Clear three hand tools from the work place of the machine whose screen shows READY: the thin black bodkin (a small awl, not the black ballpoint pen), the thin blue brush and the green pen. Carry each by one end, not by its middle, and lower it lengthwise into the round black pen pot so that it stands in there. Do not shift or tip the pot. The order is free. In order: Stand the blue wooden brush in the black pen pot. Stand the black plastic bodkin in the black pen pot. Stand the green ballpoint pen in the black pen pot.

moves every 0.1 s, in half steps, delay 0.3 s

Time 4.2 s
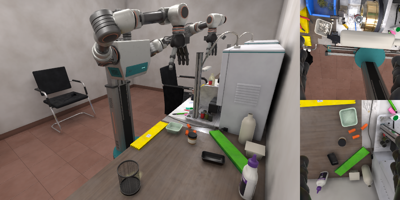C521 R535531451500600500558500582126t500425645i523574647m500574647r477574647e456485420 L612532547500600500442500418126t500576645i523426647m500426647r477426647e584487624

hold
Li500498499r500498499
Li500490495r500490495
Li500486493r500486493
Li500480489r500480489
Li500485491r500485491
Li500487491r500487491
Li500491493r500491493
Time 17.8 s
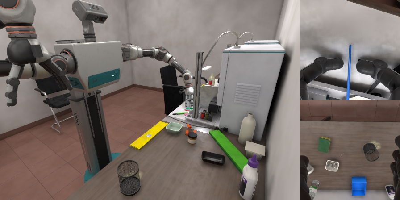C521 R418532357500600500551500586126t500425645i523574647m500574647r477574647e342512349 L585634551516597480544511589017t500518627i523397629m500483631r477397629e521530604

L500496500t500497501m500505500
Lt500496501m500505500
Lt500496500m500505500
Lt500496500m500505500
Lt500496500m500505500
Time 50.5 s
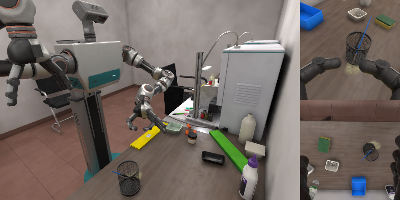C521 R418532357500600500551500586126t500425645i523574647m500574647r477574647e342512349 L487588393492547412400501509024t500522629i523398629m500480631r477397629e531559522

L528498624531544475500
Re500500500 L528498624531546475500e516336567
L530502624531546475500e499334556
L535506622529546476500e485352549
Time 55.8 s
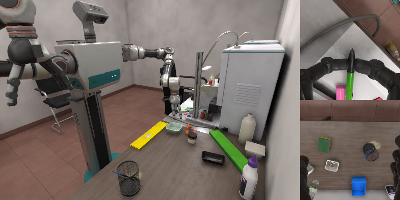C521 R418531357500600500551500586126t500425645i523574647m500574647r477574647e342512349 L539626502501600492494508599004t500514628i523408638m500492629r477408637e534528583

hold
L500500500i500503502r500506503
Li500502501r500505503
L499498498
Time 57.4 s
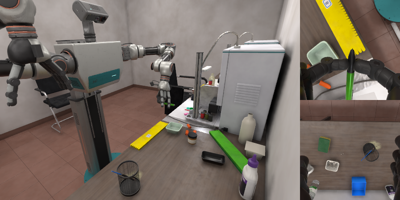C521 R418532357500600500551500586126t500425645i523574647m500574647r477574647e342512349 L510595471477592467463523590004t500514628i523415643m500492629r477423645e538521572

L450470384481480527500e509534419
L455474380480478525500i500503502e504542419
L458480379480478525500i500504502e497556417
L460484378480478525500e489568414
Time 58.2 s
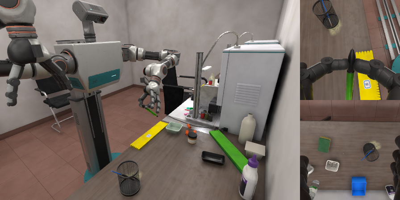C521 R418532357500600500551500586126t500425645i523574647m500574647r477574647e342512349 L487579418461564433427523564004t500514628i523420644m500492629r477423645e540540534

L467494373481478523500e432594411
L467496373481478523500e421588411
L467496373480478521500
L468498375480478521500
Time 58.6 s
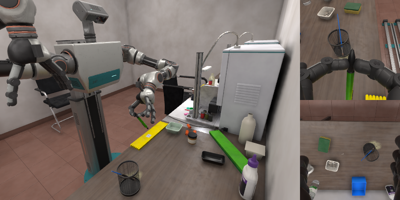C521 R418532357500600500551500586126t500425645i523574647m500574647r477574647e342512349 L479577390462547421415516550004t500514628i523422645m500492629r477423645e529558514

L470496381483480522500
L471498395484482519500
L478500423488484513500
L486502449492488507500
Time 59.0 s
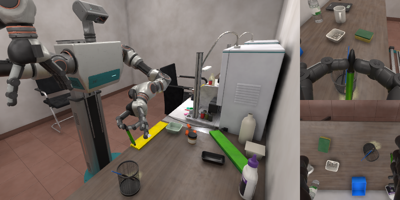C521 R418532357500600500551500586126t500425645i523574647m500574647r477574647e342512349 L472575363468531411407506536004t500514628i523422644m500492629r477423645e509572495

L495502476
L500502494
hold
hold
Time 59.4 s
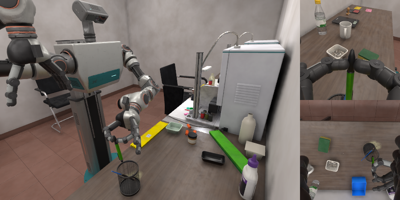C521 R418532357500600500551500586126t500425645i523574647m500574647r477574647e342512349 L468574348473521406404500527004t500514628i523422644m500492629r477423645e495577486

L501524504e501506508
L504550509
L506572515
L506588519
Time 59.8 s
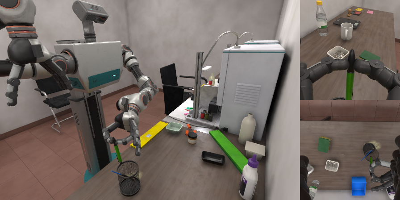C521 R418532357500600500551500586126t500425645i523574647m500574647r477574647e342512349 L468575348474521406404500527004t500514628i523422644m500492629r477423645e495578486

L506588519
L504578516
L503558512
L503540507
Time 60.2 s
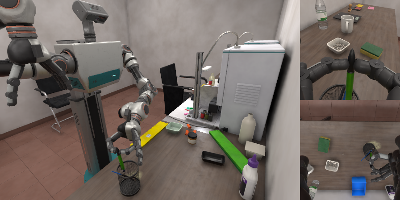C521 R418532357500600500551500586126t500425645i523574647m500574647r477574647e342512349 L469592351474521406404500527004t500514628i523422644m500492629r477423645e492584491

L501520504
L501506502
hold
hold
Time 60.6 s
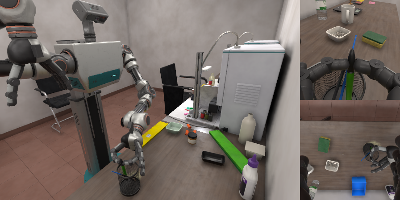C521 R418532357500600500551500586126t500425645i523574647m500574647r477574647e342512349 L470603353474521406404500527004t500514628i523422644m500492629r477423645e490587493

L500502500t500495498m500507497
Lt500499500m500501500
L500502500t500501500m500499500
L500502500t500502499m500499499
Lt500502499m500499499
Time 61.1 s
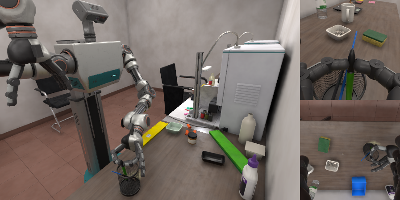C521 R418532357500600500551500586126t500425645i523574647m500574647r477574647e342512349 L470603354474521406404500527005t500514628i523422644m500491630r477423645e490587494

Lt500503499i500498499m500497499r500498499
Lt500509501i500490495m500489500r500489494
Lt500513501i500487493m500485501r500483491
Lt500516502i500483490m500482501r500484490
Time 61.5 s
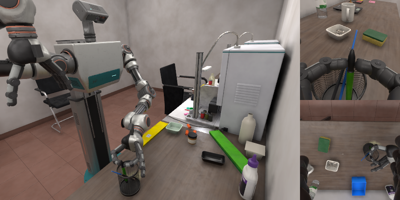C521 R418532357500600500551500586126t500425645i523574647m500574647r477574647e342512349 L470604354474521406404500527009t500516629i523422644m500489630r477423645e490587494

Lt500513503i500486490m500486502r500487490
L502496506t500508502i500490493r500491493
L506482519t500504501i500494495
L510466537t500501499r500496497
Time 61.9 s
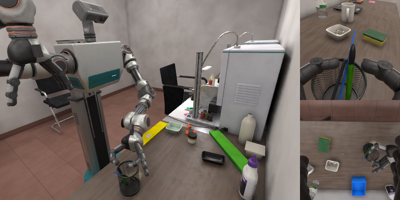C521 R418532357500600500551500586126t500425645i523574647m500574647r477574647e342512349 L470604354474521406404500527039t500529630i523406636m500473631r477406636e490587494

L511450556i500499499e537510550
L508440570i500497497e541512561
L501436579e537514565
L492438583e528514566
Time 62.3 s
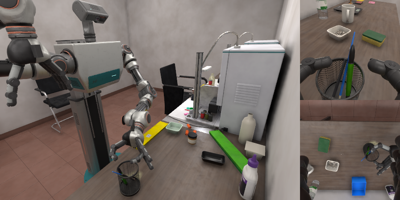C521 R418532357500600500551500586126t500425645i523574647m500574647r477574647e342512349 L471599359474521406404500526050t500535630i523400632m500467632r477398630e495589501

L487442581e522512560
L487452570e518508551
L489466549e514504535
L492480529e508502520
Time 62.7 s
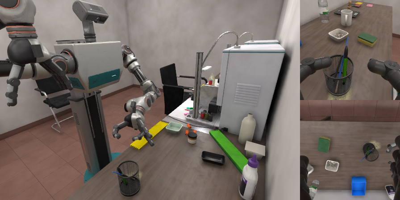C521 R418531357500600500551500586126t500425645i523574647m500574647r477574647e342512349 L471585377475521406403500526049t500534630i523400631m500467632r477398629e501593515

L496492512e504500509
L499498503e503500503
Le503500501
L500500500
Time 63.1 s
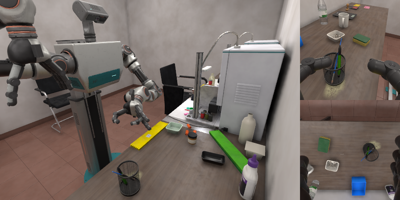C521 R418532357500600500551500586126t500425645i523574647m500574647r477574647e342512349 L469579386474521406404500526049t500534630i523400631m500467632r477398629e503593520

hold
hold
hold
hold
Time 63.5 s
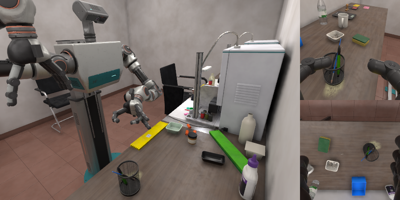C521 R418532357500600500551500586126t500425645i523574647m500574647r477574647e342512349 L469578386474521406404500527049t500534630i523400631m500467632r477398629e503593520

hold
hold
hold
hold
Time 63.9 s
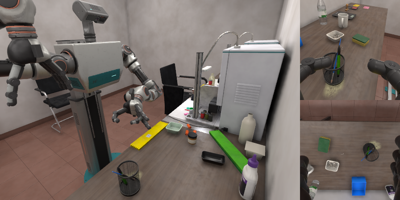C521 R418532357500600500551500586126t500425645i523574647m500574647r477574647e342512349 L469578386474521406404500527049t500534630i523400631m500467632r477398629e503593520

hold
hold
hold
hold
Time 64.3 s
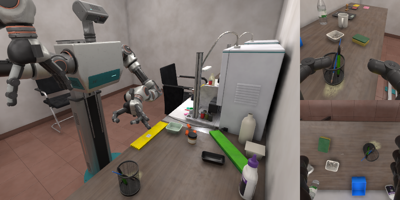C521 R418532357500600500551500586126t500425645i523574647m500574647r477574647e342512349 L469578386474521406404500527049t500534630i523400631m500467632r477398629e503593520

done
